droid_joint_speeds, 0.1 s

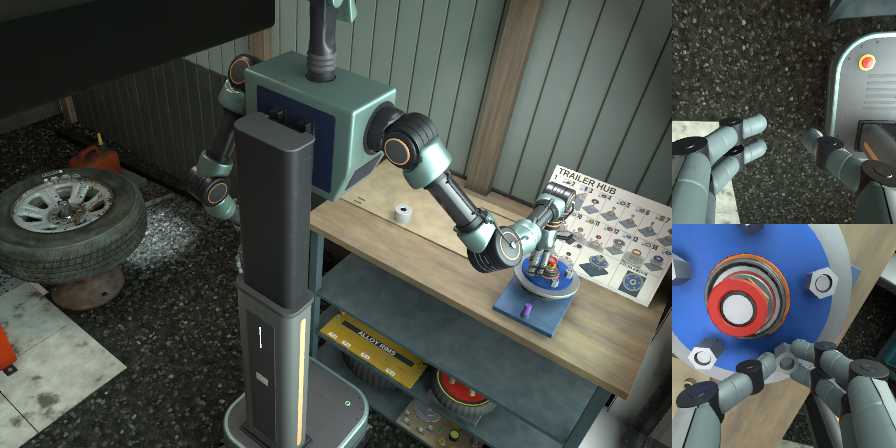R joints 6 47 86 44 -98 150, 420 -514 984, -8 -3 -100, -88 -46 8, 9, tips 0 -14 145, 12 14 146, -12 12 147. L joints -32 8 72 0 -41 89, 104 330 659, -2 12 -99, -8 -99 -12, 30, tips 0 24 145, 12 -23 147, -12 -23 147. Torso joints 886. Base. Camera -889 -731 2028, 64 45 -62, 61 -79 6

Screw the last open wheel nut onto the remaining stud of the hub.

[0.01, 0.00, -0.02, 0.02, 0.00, 0.14, 1.00, 0.000, 0.000, 0.000, 0.000, 0.000, 0.000, 0.000, 0.000, 0.000, 0.00, 0.00, 0.00, 0.00, 0.00, 0.00, 0.76, 0.000, 0.000, 0.000, 0.000, 0.000, 0.000, 0.000, 0.000, 0.000, 0.000, 0.000, 0.000, 0.00]
